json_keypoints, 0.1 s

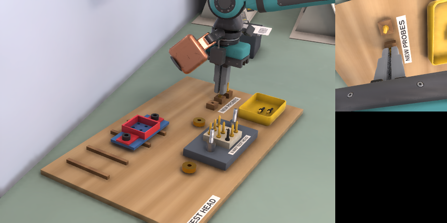R 680 129 50, 0 0 -100, -100 0 0, 3. Camera 200 1178 575, 46 -76 -46, -84 -53 5
{"arm": {"points": [680.9, 128.6, 169.7, 692.0, 129.0, 49.6, 668.6, 129.0, 49.7]}}

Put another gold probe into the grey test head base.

{"arm": {"points": [680.9, 128.7, 177.4, 690.6, 129.1, 57.3, 670.2, 129.1, 57.4]}}
